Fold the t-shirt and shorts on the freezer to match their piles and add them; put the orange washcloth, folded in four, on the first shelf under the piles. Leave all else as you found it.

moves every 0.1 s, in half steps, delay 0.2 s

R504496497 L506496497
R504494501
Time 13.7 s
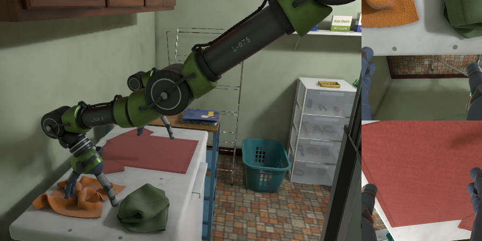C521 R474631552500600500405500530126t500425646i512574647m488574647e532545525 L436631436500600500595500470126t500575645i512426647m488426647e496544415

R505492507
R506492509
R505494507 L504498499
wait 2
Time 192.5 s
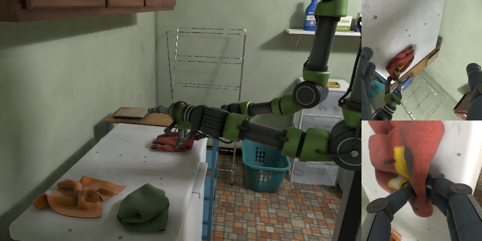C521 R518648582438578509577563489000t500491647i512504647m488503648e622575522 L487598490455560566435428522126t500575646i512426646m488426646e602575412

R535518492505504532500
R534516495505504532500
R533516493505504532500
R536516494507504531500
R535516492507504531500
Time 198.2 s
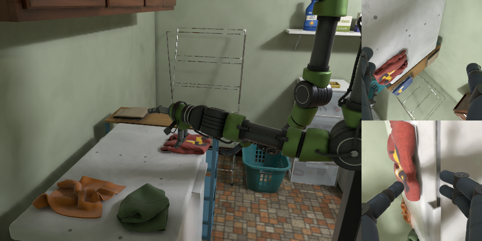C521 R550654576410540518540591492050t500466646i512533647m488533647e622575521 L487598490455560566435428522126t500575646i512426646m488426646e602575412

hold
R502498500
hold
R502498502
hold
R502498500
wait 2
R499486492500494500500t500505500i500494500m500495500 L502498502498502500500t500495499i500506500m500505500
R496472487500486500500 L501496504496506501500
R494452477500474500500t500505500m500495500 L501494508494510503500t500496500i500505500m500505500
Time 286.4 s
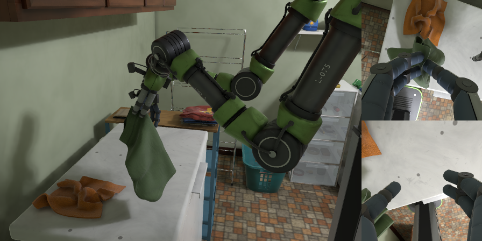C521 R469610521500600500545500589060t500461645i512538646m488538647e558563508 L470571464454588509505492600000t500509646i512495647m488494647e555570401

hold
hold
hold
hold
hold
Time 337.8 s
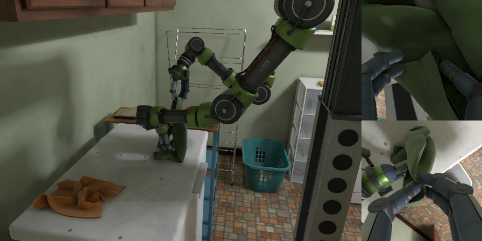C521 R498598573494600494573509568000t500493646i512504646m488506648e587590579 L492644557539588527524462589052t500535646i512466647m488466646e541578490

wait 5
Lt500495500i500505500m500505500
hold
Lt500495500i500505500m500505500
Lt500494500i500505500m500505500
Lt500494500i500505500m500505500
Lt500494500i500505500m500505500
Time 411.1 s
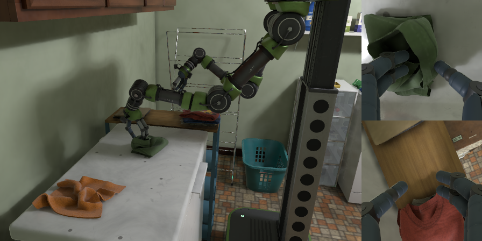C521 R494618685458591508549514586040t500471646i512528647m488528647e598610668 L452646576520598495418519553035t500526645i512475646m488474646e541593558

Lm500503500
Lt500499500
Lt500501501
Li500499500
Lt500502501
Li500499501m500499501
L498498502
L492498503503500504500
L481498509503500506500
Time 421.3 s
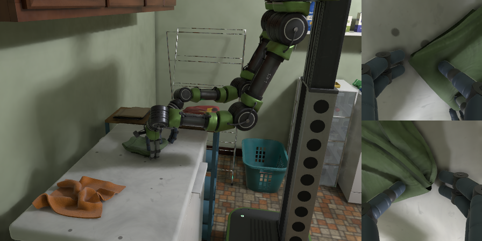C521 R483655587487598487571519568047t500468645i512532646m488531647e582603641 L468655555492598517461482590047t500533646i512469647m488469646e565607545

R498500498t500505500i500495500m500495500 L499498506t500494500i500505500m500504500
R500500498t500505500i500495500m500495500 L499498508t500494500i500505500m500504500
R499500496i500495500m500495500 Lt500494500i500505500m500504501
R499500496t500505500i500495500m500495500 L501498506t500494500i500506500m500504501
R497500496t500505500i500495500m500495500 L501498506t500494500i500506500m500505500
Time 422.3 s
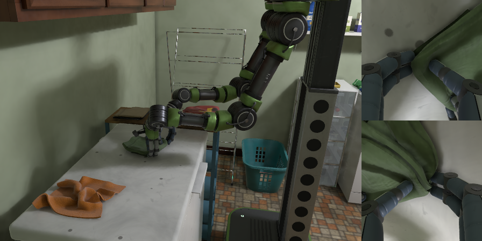C521 R482655585487598486571519568021t500479646i512517647m488517647e581602640 L467655557492598517461481590017t500517646i512484647m488482647e564606545

Rt500506500i500494500m500494500 L501500506t500492499i500506499m500506499
R500500498t500501500i500494500m500494500 L499500506t500498499i500506500m500506500
R500502498i500494499m500494499 L499498506i500506500m500506500
R500500498t500500499i500493499m500494499 Li500507499m500507499
Ri500494499m500494499 Li500508499m500508499
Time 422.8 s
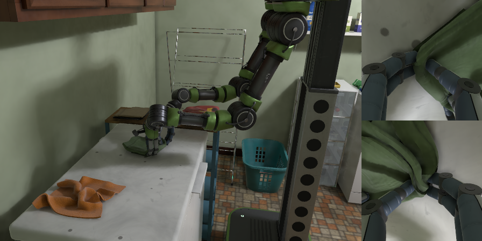C521 R481655584487598486571519568012t500482646i512511647m488510647e580601640 L467655558492598517461481590009t500514646i512489648m488486648e563606546

R500500500i500494500m500494500 Li500508499m500508499
Ri500494500m500494500 L503500504t500498499m500508499
Ri500494500m500494500 Lt500497499i500504498m500504498
Rm500496499 Lt500488495i500509495m500510495
Rt500510497i500492496m500492496 Lt500480491i500515492m500515492
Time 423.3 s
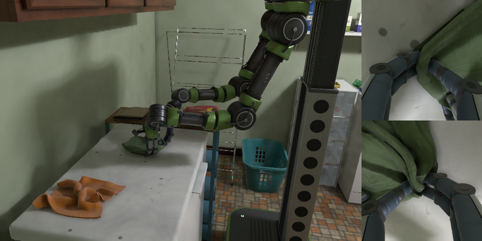C521 R481656584487598486571519568008t500480646i512506648m488505648e579601639 L467655559492598517461482590007t500516646i512494648m488490648e564606546

Rt500519493i500486493m500486493 Lt500476488i500519490m500519491
Rt500524489i500482490m500483490 Li500518491m500517492
Ri500484491m500484491 Lt500480490
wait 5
R502490502501500504500 L502488500501498504500
R500478502502498510500 L502476500502498510500
R501462504505498515500 L502458500505498515500
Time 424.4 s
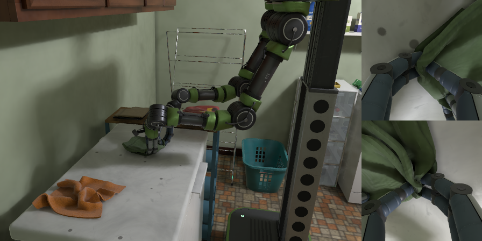C521 R480656584487598486571519568003t500483645i512503646m488503646e580601639 L466655559492598517461481590000t500512644i512496646m488494646e564606546

R499450504505498521500 L500444502505498521500
R497442507506496523500 L498436502506496523500
R491442509506494525500 L497434505506494525500
R486442512508494527500 L495438505508494527500
R482444513508494527500 L491438508508492527500
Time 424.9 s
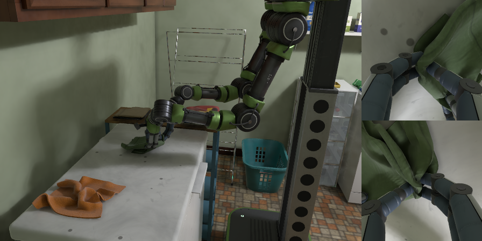C521 R479645585472596489566527570003t500483645i512503646m488502646e584604641 L466644559477595520462472588000t500512644i512496646m488494646e570609546

R482442513508492527500 L489440508508492527500
R482442513508492527500 L489438508508492527500
R482442515509492529500 L491440508509492529500
R480444515509492529500 L489440510509492529500
R479444518508492527500 L488442512510492527500
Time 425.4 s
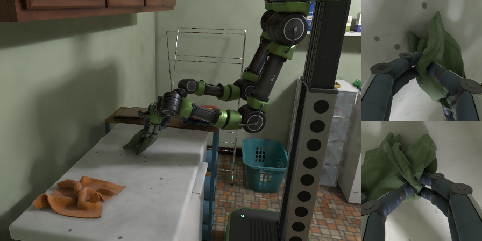C521 R475634588456589493556534575003t500483645i512503646m488502646e587605642 L463632560459588524464461584000t500512644i512496646m488494646e576610547

R477444520510492525500 L486444514510492525500
R475444520510492525500 L486446514510492525500
R475444520510492525500 L486448516510492527500i500516492
R477446520510492525500 L486450516510492527500
R477446522510494525500 L486450516512492524500
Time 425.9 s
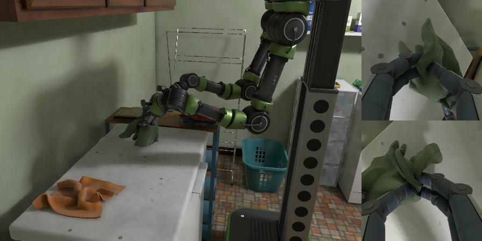C521 R469622591439579496544538581003t500483645i512503646m488502646e587605643 L459620563441577527468448579000t500512644i512496646m488494646e580612548

R481454517510494523500 L488456512509494521500
R486464514507496517500 L491466509507496515500
R493478509 L497478507504496510500
L501488504503498506500
R502496502500500502500 L502496502
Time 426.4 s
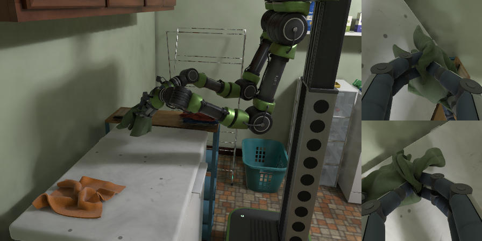C521 R464612595428569498534539586003t500483645i512503646m488502646e587605644 L456610565429564528473438574000t500512644i512496646m488494646e582612548

R502498502
hold
hold
hold
hold
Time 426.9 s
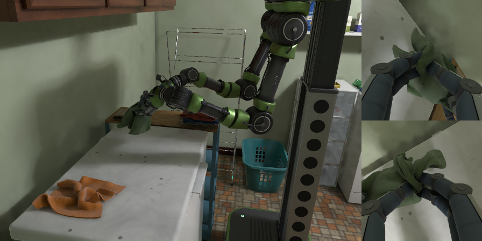C521 R463612595427568498534539586003t500483645i512503646m488502646e587605644 L456610566428563529473437573000t500512644i512496646m488494646e582612548

hold
hold
hold
hold
hold
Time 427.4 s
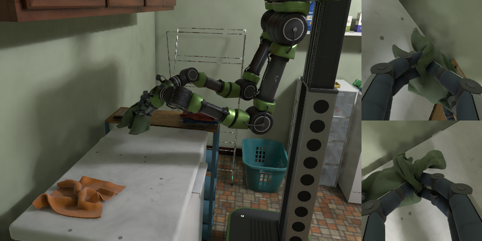C521 R463612595427568498534539586003t500483645i512503646m488502646e587605644 L456610566428563529473437573000t500512644i512496646m488494646e582612548

hold
hold
hold
hold
hold
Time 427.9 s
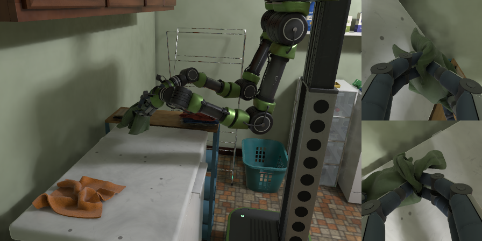C521 R463612595427568498534539586003t500483645i512503646m488502646e587605644 L455610566428563529473437573000t500512644i512496646m488494646e582612548

hold
hold
hold
hold
hold
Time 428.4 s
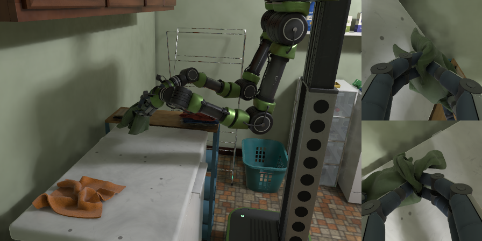C521 R463612595427568498534539586003t500483645i512503646m488502646e587605644 L456610566428563529473437573000t500512644i512496646m488494646e582612548

hold
hold
hold
hold
hold
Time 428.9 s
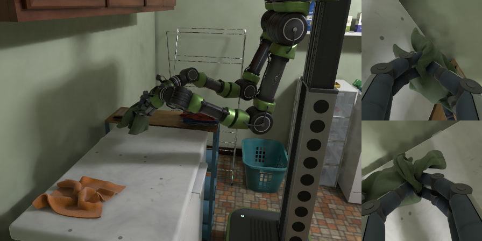C521 R463612595427568498534539586003t500483645i512503646m488502646e587605644 L456610566428563529473437573000t500512644i512496646m488494646e582612548

hold
hold
hold
hold
B500496500
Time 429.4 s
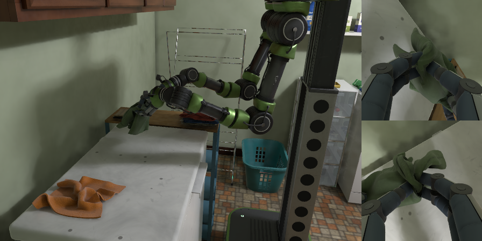C521 R463612595427568498534539586003t500483645i512503646m488502646e587605644 L456610566428563529473437573000t500512644i512496646m488494646e582612548

B501485500
B502470500
B503455500
L505494515 B503445499
B504440499
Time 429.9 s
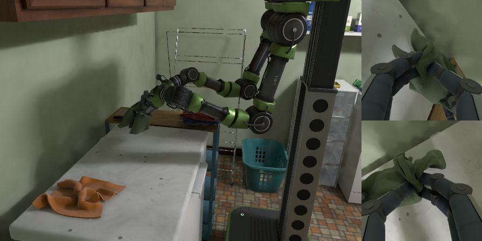C521 R465612604427568498534538586003t500483645i512503646m488502646e588605654 L457610575428563529473437573000t500512644i512496646m488494646e584612559

B504442499
B504449500
B502461500
B501476500
B500491499
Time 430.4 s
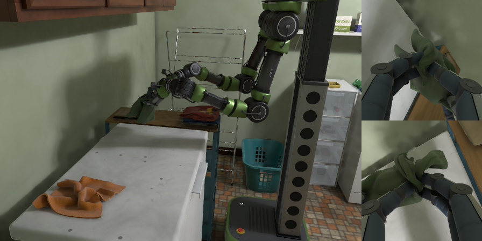C521 R469612633427568497534539585003t500483645i512503646m488502646e592605682 L461609604428563528474437573000t500512644i512496646m488494646e587612587

R503498491502500500500
hold
hold
hold
hold
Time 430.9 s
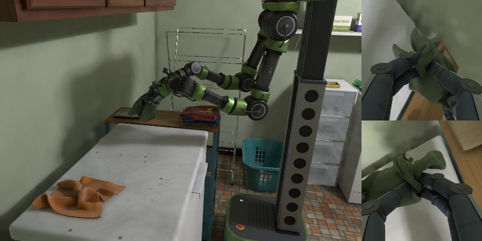C521 R469612635427569498534538586003t500483645i512503646m488502646e593605684 L461610606428563529474437573000t500512644i512496646m488494646e588612589

hold
hold
hold
hold
hold
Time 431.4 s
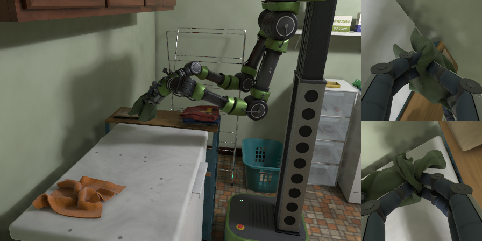C521 R470612636427569498534539586003t500483645i512503646m488502646e593605684 L461610607428563529474437573000t500512644i512496646m488494646e588612589

hold
hold
hold
hold
hold
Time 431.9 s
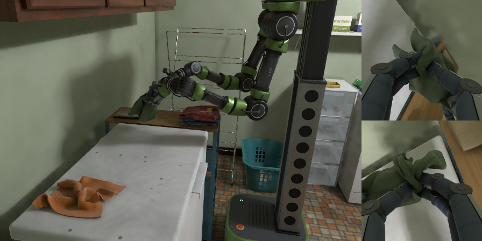C521 R469612636427569498534539586003t500483645i512503646m488502646e593605684 L461610607428563529474437573000t500512644i512496646m488494646e588612589

hold
hold
hold
hold
hold
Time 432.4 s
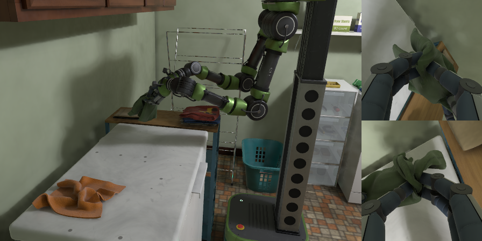C521 R469612636427569498534539586003t500483645i512503646m488502646e593605684 L461610607428563529474437573000t500512644i512496646m488494646e588612589

hold
R505498517 L505498517
R508498535 L508498535
R510496563 L510496561
R513496581 L513496581498500500500
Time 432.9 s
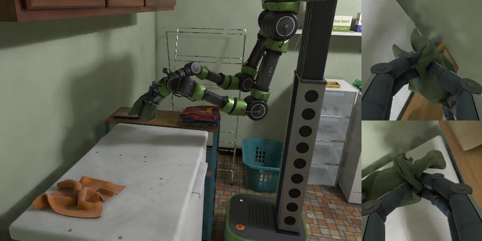C521 R470612637427569498534539586003t500483645i512503646m488502646e593606685 L461610608428563529474437573000t500512644i512496646m488494646e588612589

R513498593 L513494591
R511498595498498500500 L511496595
R505500594 L507498594
R501500595500500500500 L503502595
R499502595 L499504593
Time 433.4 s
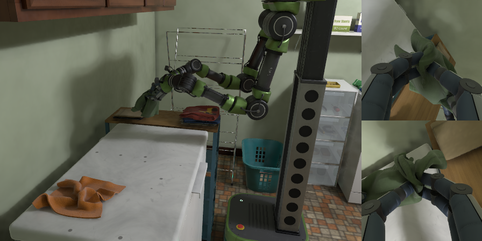C521 R471612655427569497534539586003t500483645i512503646m488502646e598608692 L463609625428564528474438574000t500512644i512496646m488494646e590612593

R499504595 L499504593
R497504596 L499502593
R497504594 L499502593
R497504594 L499502593
R499504593 L497502594
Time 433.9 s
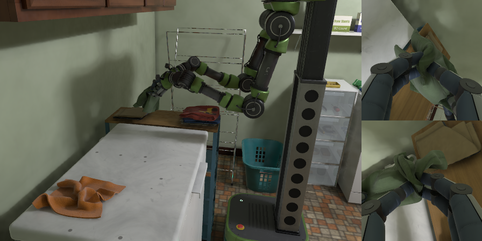C521 R470613677427569497534539586003t500483645i512503646m488502646e599609698 L462611648428564528473438574000t500512644i512496646m488494646e587612597

R499502595 L499502593
R499502591 L499502591
R499502579 L500502577
R499502559 L499500559
R500500535 L501500534
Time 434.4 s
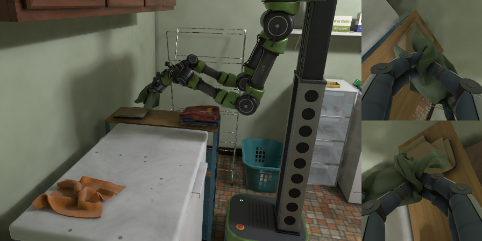C521 R470614696427569497534539586003t500483645i512503646m488502646e598608703 L461612666428564528473438574000t500512644i512496646m488494646e582610603

L502498514
hold
hold
hold
hold
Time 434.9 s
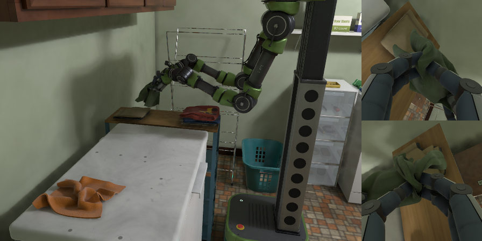C521 R469614702427569497534539586003t500483645i512503646m488502646e597608705 L461612673428564528474438574000t500512644i512496646m488494646e580609605

hold
hold
L502498498
R504498497 L501498496
hold
hold
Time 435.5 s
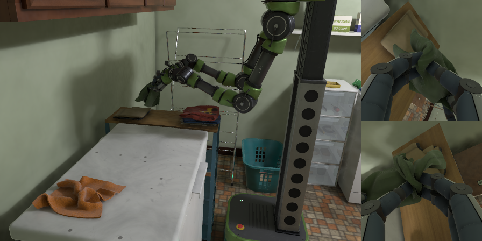C521 R469614702427569497534539586003t500483645i512503646m488502646e597608705 L461612672428564528474438574000t500512644i512496646m488494646e580609605

hold
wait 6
R492498499 L492498499
R480498499 L480500499
R462498500502498502500 L464500500502498502500
R450500502503498504500 L453504499
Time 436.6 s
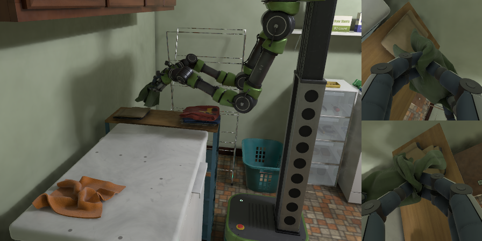C521 R468614701427569497534539586003t500483645i512503646m488502646e596608705 L460612672428564528474438574000t500512644i512496646m488494646e579609605

R441500501503498504500 L445502501502498502500
R441500501503498504500 L443502499502498502500
R441498501 L443500501503498504500
R443498501502498502500 L443500499503498504500
R441498501502498502500 L445502499503498504500
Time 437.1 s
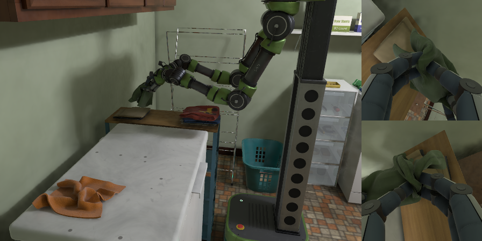C521 R457615702426568498532538587003t500483645i512503646m488502646e586603706 L449613673427563528473436572000t500512644i512496646m488494646e571605608

R441500501503498504500 L443502499
R442506503 L446506503502498502500
R446512505503500504500 L446512503503498504500
R446516505503500504500 L448518504
R448520504501500506500 L448522504501500504500
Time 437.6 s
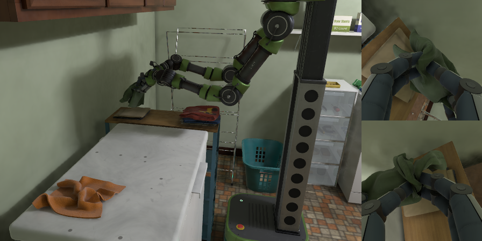C521 R443616702425567498530537588003t500483645i512503646m488502646e574596707 L436614673426561528473435571000t500512644i512496646m488494646e561600611

R448524506501500506500 L448522504501500504500
R452528506 L452526504501500504500
R470536503500500500500 L470534501
R490546500499500496500 L490544500500500498500
R510552498499500492500 L510552496497500492500
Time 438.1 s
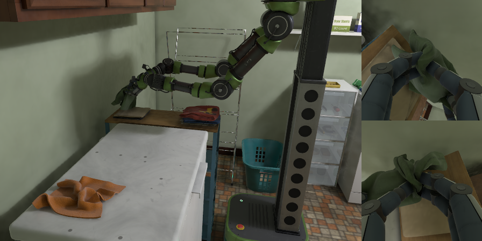C521 R430622704424564498529537588002t500483645i512503646m488502646e564588708 L423621674424559529475433570000t500512644i512496646m488494646e551593613

R518550497498500490500 L517550495496500488500
R526548496495500485500 L525548494495498485500
R529546493495500479500 L529546493496498478500
R533544493494500475500 L531544493496500476500
R533540493496500474500 L533540491494500475500
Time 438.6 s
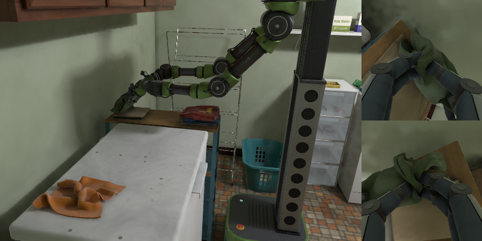C521 R433633703429570497532537587003t500483645i512503646m488502646e564587708 L426631674429565527470437572000t500512644i512496646m488494646e551593614

R533534493496500474500 L533536491494500475500
R533528493494500475500 L533528493494500475500
R533524493494500475500 L533524493494500475500
R533522493494500477500 L531522493494500475500
R527518494496500478500 L525518492496500478500
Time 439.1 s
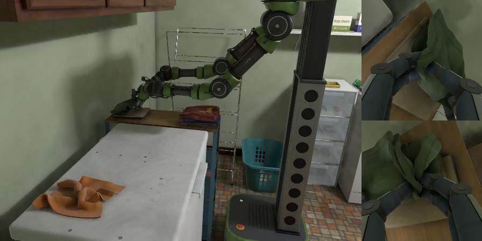C521 R440641702443582494539533586003t500483645i512503646m488502646e563586708 L433640672442578524459447574000t500512644i512496646m488494646e552594613

R523514494497500482500 L519514495497500482500
L513508496
hold
hold
hold
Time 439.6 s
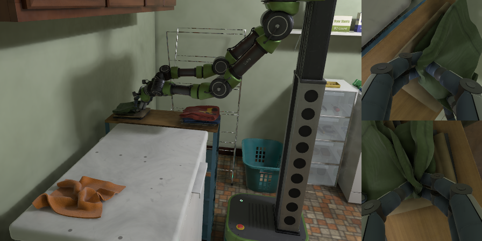C521 R445645700455589491543530585003t500483645i512503646m488502646e562586708 L437645671454586522452455575000t500512644i512496646m488494646e552594613

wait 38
R506500499500500498500 L506498499500500498500
R508502501497500496500 L508500499499500496500
R512506500497500492500 L510504498499500492500
R516506499496500490500 L512508498496500490500
R518508499498500488500 L513508496496500488500
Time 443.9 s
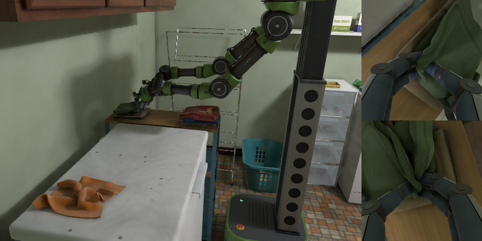C521 R445646701457590491544530585003t500483645i512503646m488502646e562585709 L438645671455587522451456575000t500512644i512496646m488494646e552594613

R518508499498500488500 L516508497496500488500
R516508499498500490500 L513506496
R512506500 L512504498499500494500
R508504501499500496500 L508502499499500496500
hold
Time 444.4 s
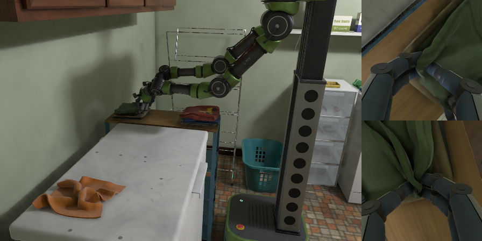C521 R448648700463592489546528584003t500483645i512503646m488502646e562585709 L441647671462590520448461576000t500512644i512496646m488494646e551593614

hold
hold
R506500499
hold
R504498499
R502498500
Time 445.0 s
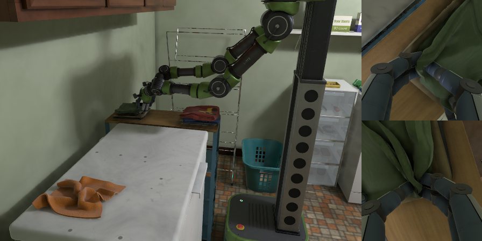C521 R448648700464593489546528584003t500483645i512503646m488502646e561584709 L441647671463591520448462576000t500512644i512496646m488494646e551593614

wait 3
Rt500518492i500488494m500488494 Lt500483492i500513493m500512494
Rt500507496i500503498m500503498 Lt500496497i500498497m500499498
Rt500493500i500519501m500519501 Lt500512501i500482500m500484501
Rt500488501i500524501m500520501 Lt500517502i500480501m500479501
Rt500486502i500524501m500525501 Lt500519502i500477501m500479501
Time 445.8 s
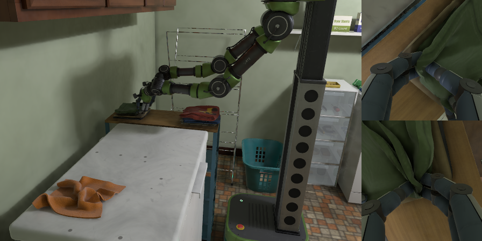C521 R448648700464593489546528584005t500483644i512505646m488505646e561584709 L441647671463591520448462576002t500512644i512494646m488492646e551593614

Rt500488501i500513500m500523500 Lt500511501i500486500m500484500
Rt500496500i500505500m500520500 Lt500504500i500494500m500487500
Rt500500499m500516500 Lt500499500m500489501
Rt500502500i500499500m500511501 Lt500499500i500501500m500491501
Rm500507501
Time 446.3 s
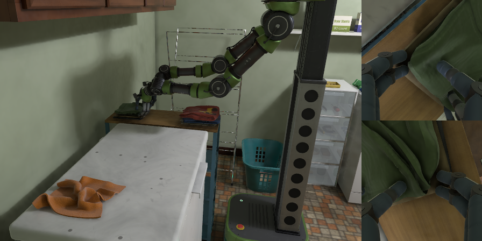C521 R449648701464593489546528584044t500469645i512529647m488530645e561584709 L441647671463591520448462576041t500530646i512471647m488473645e551593614

Rm500504502 Lm500493502
Rm500502502
Rm500501502
Rm500500502
Rm500499502 Lm500495502
Rm500498501
Rm500497501 Lm500496502
Rm500497500
R506502499m500496500 L505502495m500497502
R511502504m500496500 L508502489
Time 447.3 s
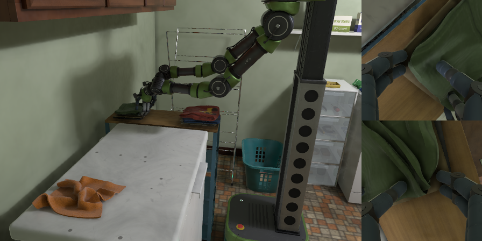C521 R449648701464593489546527584043t500470646i512528647m488532647e561584709 L441647671463591520448462576041t500529646i512472647m488470647e551593614

R518502513m500496500 L515502479m500497501
R526500520m500497500 L519502469
R528494526 L524498464
R529486528m500501500 L523488464
R527476528 L521478466m500500499
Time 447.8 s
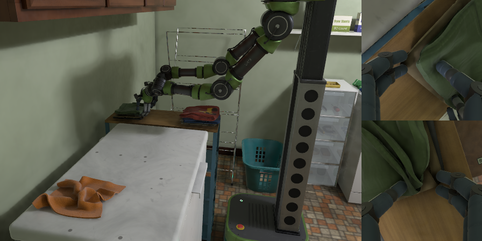C521 R453648705464593489546528584040t500470646i512528647m488527647e565588710 L444647665463591520448462576042t500529646i512472647m488469648e555596611

R527472528t500501500 L517472469m500503499
R520468525 L512470472
R511464520 L504466477
R505460515 L497460482m500502500
R502458512 L492456485
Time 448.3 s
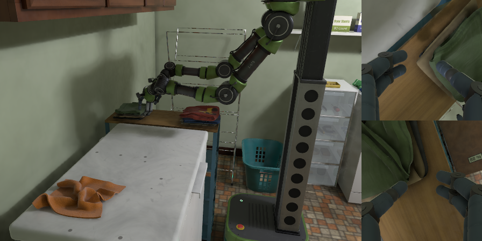C521 R457643710464593489546528584040t500471646i512528647m488528647e570591712 L447642660463591520448462576041t500529646i512472647m488471647e559600607

R500458512500500502500 L490456485500500502500
R498458512501500506500 L488458486503500506500
R494462511502500514500 L484460488504500513500
R490466512504500522500 L480464491505500521500
R487472510506500527500 L476466492506500527500
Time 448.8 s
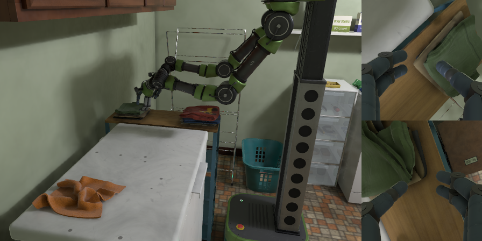C521 R455633713460591490545529585040t500471646i512528647m488528647e570592713 L443632657458588521450458576040t500529646i512472647m488472647e558599606

R486472512507500531500 L474468492507500531500
R485472510507500533500 L475468494507500533500
R486474512507500533500 L475468494507500533500
R487476510507500529500 L477470494507500529500
R489480508506500523500 L481474495506500523500
